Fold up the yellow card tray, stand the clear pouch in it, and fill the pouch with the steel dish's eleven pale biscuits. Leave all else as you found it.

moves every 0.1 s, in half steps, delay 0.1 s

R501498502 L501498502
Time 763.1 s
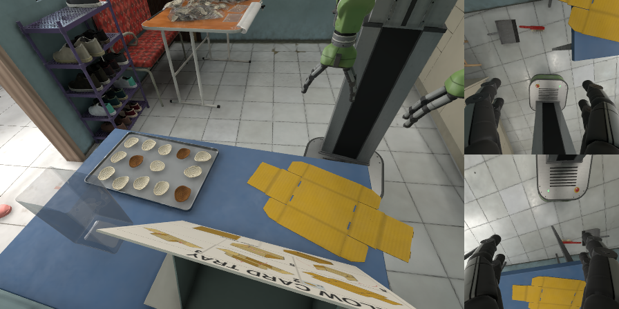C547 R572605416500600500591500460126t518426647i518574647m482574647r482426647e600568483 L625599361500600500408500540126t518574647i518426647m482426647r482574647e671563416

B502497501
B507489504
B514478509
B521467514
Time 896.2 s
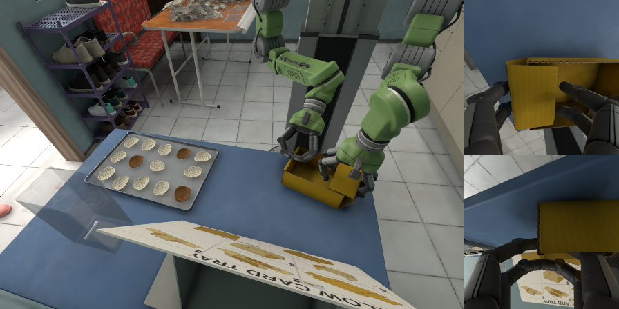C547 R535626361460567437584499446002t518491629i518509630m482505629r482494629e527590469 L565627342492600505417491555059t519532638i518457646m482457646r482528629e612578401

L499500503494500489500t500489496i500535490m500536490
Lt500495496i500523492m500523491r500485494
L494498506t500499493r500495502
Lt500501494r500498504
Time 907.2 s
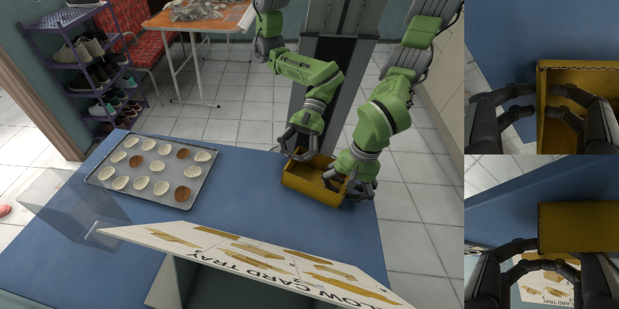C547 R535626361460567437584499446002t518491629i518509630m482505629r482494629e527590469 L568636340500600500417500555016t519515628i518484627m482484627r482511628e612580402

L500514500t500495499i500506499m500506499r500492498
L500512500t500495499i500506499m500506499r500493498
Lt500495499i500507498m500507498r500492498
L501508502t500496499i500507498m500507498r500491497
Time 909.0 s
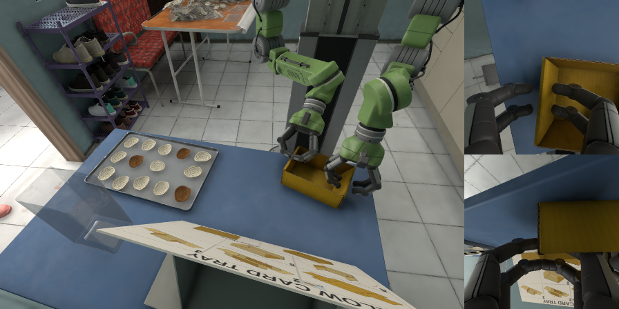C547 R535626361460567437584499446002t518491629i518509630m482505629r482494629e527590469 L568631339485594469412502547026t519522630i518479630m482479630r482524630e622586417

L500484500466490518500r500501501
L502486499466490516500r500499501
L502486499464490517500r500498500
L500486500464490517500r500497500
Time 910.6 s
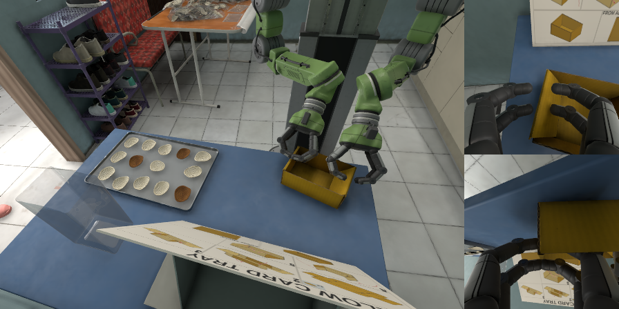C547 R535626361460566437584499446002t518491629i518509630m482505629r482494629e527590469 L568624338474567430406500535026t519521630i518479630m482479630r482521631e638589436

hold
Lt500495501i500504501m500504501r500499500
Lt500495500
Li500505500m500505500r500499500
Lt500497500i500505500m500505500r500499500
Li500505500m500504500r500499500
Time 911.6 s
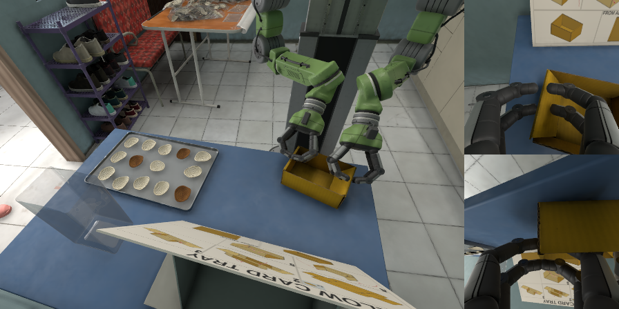C547 R535626361460566437584499446002t518491629i518509630m482505629r482494629e527590469 L568624338474567430406500535011t519514630i518487631m482486631r482521631e638589436

Lt500496498m500508496r500491497
L500500500t500496498i500505498m500507496r500493497
Lt500496499i500505499m500508496r500493498
Lt500496499i500505499m500509496r500493498
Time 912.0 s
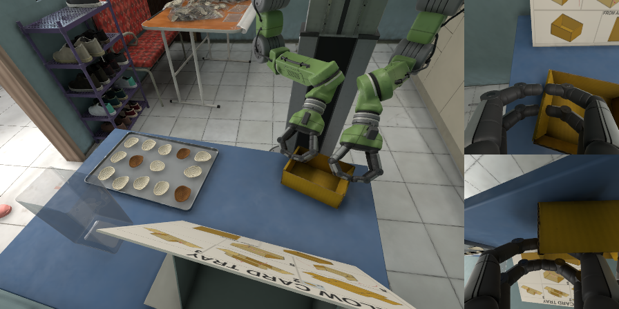C547 R535626361460567437584499446002t518491629i518509630m482505629r482494629e527590469 L568624338474567430406500535001t519511628i518494627m482491629r482513628e639589436

Lt500503503i500492504m500496502r500500503
Lm500495503
Lm500494502r500501503
Lr500500502
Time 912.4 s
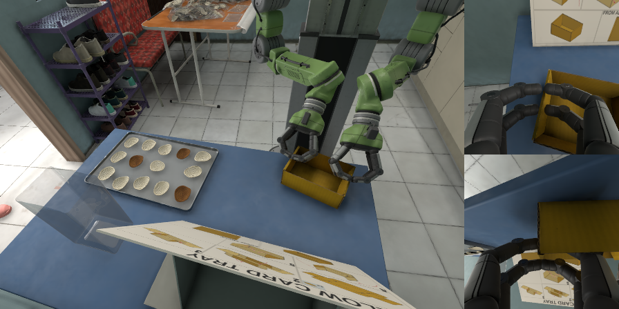C547 R535626361460567437584499446002t518491629i518509630m482505629r482494629e527590469 L569624338474567430406500535002t519511629i518493629m482489630r482512630e639589436

Lm500500499
hold
Lt500495500i500505500m500506499r500498499
hold
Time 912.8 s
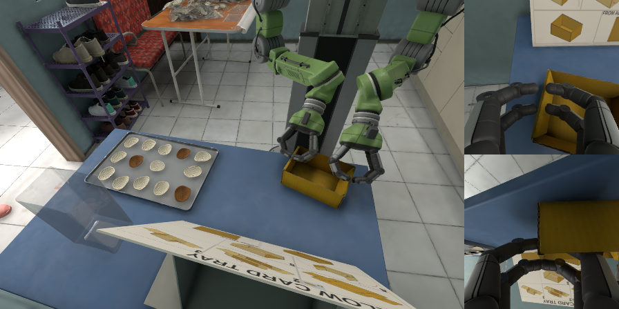C547 R535626361460566437584499446002t518491629i518509630m482505629r482494629e527590469 L568624338474567430406500535009t519513631i518488630m482486631r482514632e639589436

Lt500495500i500505500m500505500
Lt500496500i500505500m500499500
Lt500497500
Lt500501499i500502498m500503498r500496497
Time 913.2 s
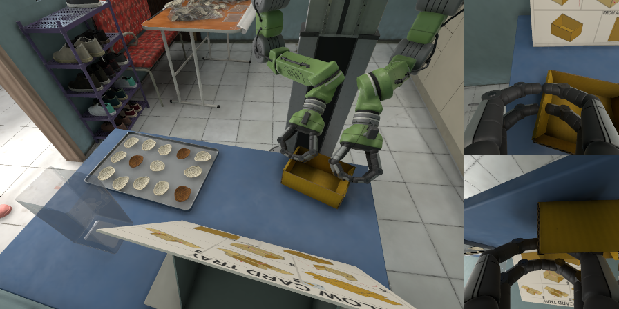C547 R535626361460566437584499446002t518491629i518509630m482505629r482494629e527590469 L569624338474567430406500535000t519507631i518493631m482489631r482513632e639589436

Lt500500499i500502498m500506498r500495497
Lt500500498i500502498
Lt500498498i500504497m500506497r500494497
Lt500499499i500502498m500504498r500496498
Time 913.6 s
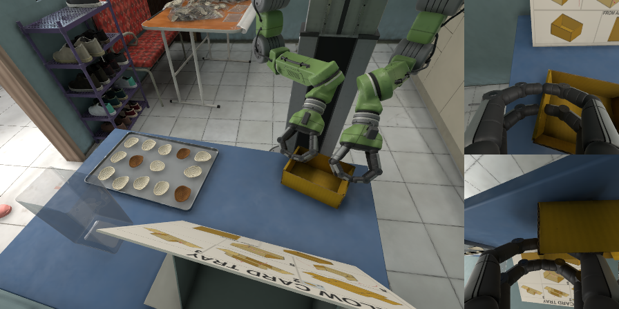C547 R535626361460567437584499446002t518491629i518509630m482505629r482494629e527590469 L568624338474567430406500535000t519507630i518494630m482490631r482512631e639589436

Li500501499
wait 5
L498500501
hold
hold
L497502499500504500500
L497504499500506500500
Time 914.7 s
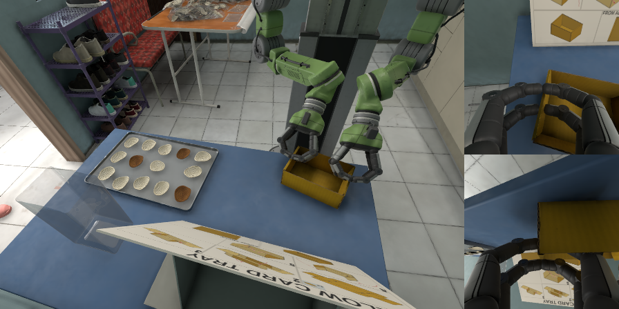C547 R535626361460567437584499446002t518491629i518509630m482505629r482494629e527590469 L568624338474567430406500535000t519507630i518494630m482490631r482511631e639589436

L500508500
L500512500
L498516501
L498518501
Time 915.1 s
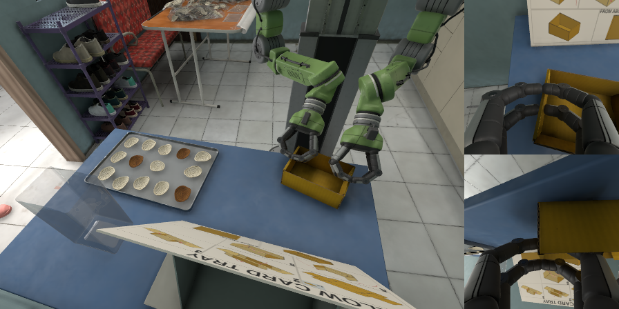C547 R535626361460566437584499446002t518491629i518509630m482505629r482494629e527590469 L568625338472567431407500537000t519507630i518494630m482490630r482511630e639589436

L500520500
L500522500t500497499i500506497m500508496r500494497
L500522500t500494497i500511494m500513493r500490495
L500524500t500493497i500511493m500514492r500489494
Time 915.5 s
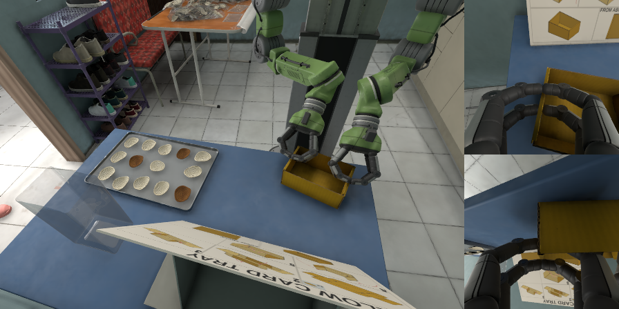C547 R535626361460566437584499446002t518491629i518509630m482505629r482494629e528590469 L568626338471566430407500538000t519507628i518494629m482490630r482509629e639589436

hold
L503522501
hold
hold
L503526501
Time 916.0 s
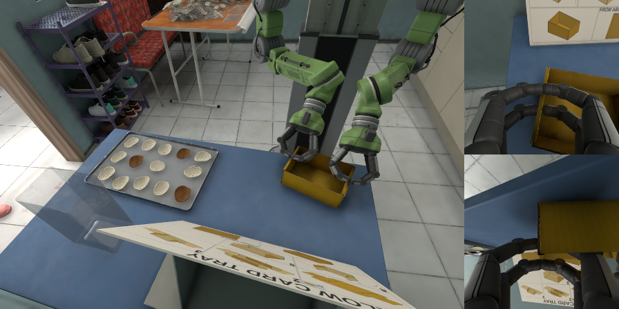C547 R535626361460566437584499445002t518491629i518509630m482505629r482494629e528590469 L568626338471566430408500538000t519507628i518496629m482489630r482508629e639589436

L503528501
L503532501
L503534501
L503534501
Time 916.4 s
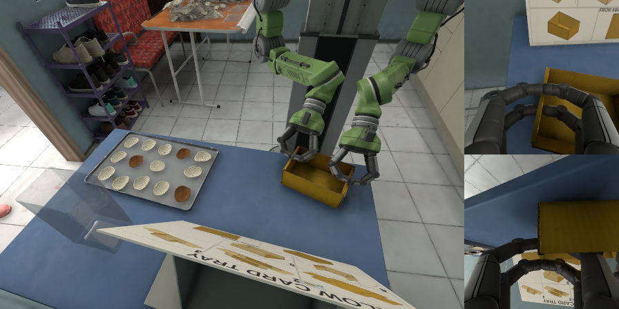C547 R535626361460566437584499445002t518491629i518509630m482505629r482494629e528590469 L568626338471566430408500538000t519506628i518496629m482489629r482508628e639589436

L503534501
hold
Lm500515493
Lr500490495
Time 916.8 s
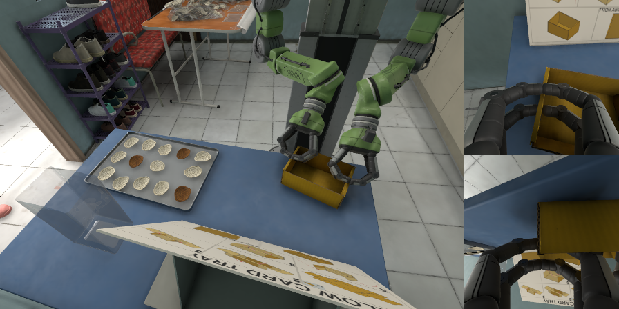C547 R535626361460566437584499445002t518491629i518509630m482505629r482494629e528590469 L568627338471565430408500538000t519506628i518496628m482489629r482508628e639589436

hold
L503532501
L503524501
L503514501
L503506501504494500500
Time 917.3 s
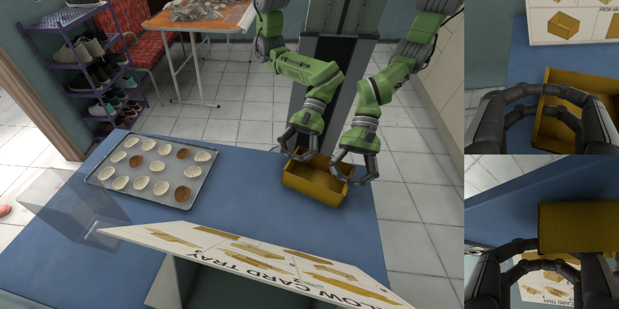C547 R535626361460566437584499445002t518491629i518509630m482505629r482494629e528590469 L568627338471566430408500538000t519506628i518496628m482489630r482508628e639589436

L503500501502492499500
L503500501500490500500
L502498499500486500500
L502500499500486500500r500489493
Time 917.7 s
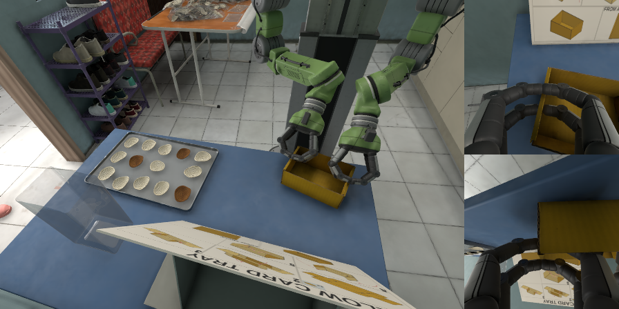C547 R535626361460566437584499446002t518491629i518509630m482505629r482494629e527590469 L568626338474567430406500534000t519506628i518495629m482490631r482509630e639589436

L500502500500488500500
L500506500
L500512500
L500520500
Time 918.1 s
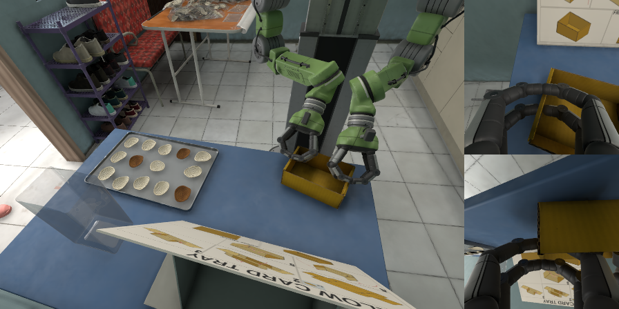C547 R535626361460566437584499446002t518491629i518509630m482505629r482494629e527590469 L569626338479567428404500527000t519506628i518495629m482490631r482509629e638589435

L502526499
L502528499
L502532499
L502532499
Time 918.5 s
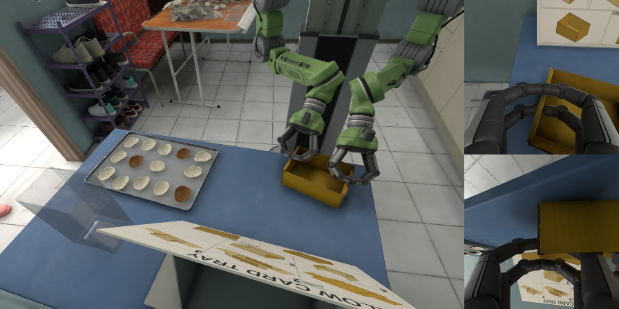C547 R535626361460566437584499446002t518491629i518509630m482505629r482494629e528590469 L568626338479566428404499528000t519506628i518495629m482489631r482509629e638589435

hold
Li500510494
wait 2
R497514504t500504499i500493497m500493497r500507497 L502522499t500499502i500506499m500511497r500493499
R497510504t500499500i500499500m500499500r500501500 L502516499t500520516i500483515m500488513r500516515
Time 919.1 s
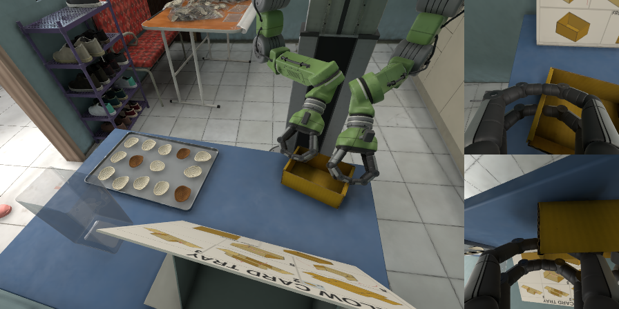C547 R535626361460566437584499446002t518491629i518509630m482505629r482494629e528590469 L568627338479566428404500528000t519506628i518495629m482489630r482509628e638590435

R496506502i500501500m500501500r500499500 L502510499t500550520i500455519m500461517r500541519
R496504502t500498500i500502500m500501500r500498500 L501506497t500557519i500440514m500445513r500556514
Rt500498500i500502500m500502500r500498500 L502512499t499560508m500457504r500543504
R498502501t500497500i500503500m500502500r500497500 L497492495t499525497i500476498m500476498r500523498
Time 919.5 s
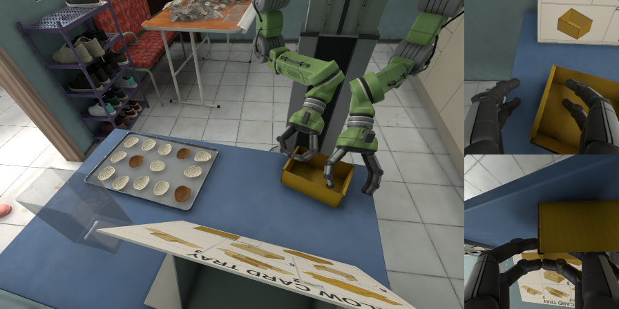C547 R535626361459567438584500445006t518489629i518511630m482507629r482493630e527590469 L569627338480567428404500527092t519555649i518447649m482446649r482553648e638590435

R500500500t500491501i500509500m500513501r500489501 L500492500t499507498
R501498502502500499500i500512500m500516501r500488501 L499492503t500498500i500497499m500497499
R501500502512502493500t500495501m500516501 L501490502
R498504501522502486500i500503500m500510501 L501480502r500501500
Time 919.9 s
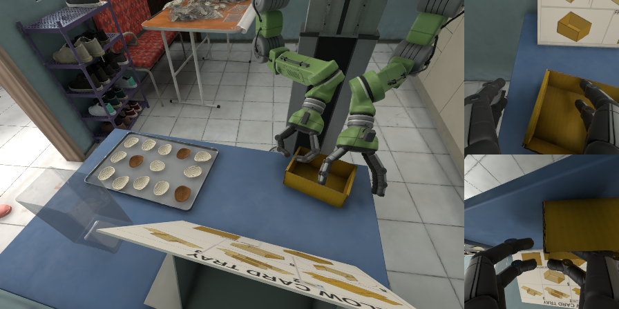C547 R535626361460568439584500445023t518481630i518520630m482519630r482483630e527590469 L568626338480567428404500527120t518569646i518433647m482432647r482567646e638589434

R499504498528500480500i500499500m500501500 L508454502501496502500
R498504496530500480500m500497500 L515436508504492503500
R501504497531500481500i500498500m500496500 L521446509510482506500
R499506498531500481500 L524470512514472509500
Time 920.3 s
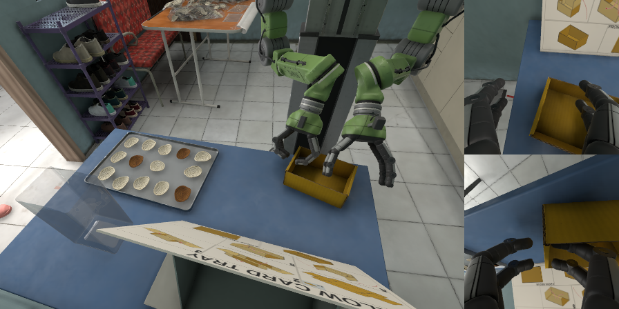C547 R535628361470584454583500445025t518480630i518521630m482522630r482480631e532590463 L571616339482568429403498523120t519568646i518432647m482432647r482568646e638588435

R499506498531500481500 L529486512516466509500
R499506498530500480500 L533494514516466509500
R499506498530500480500 L534494513517466511500
R499506498529500482500 L535496515517466511500
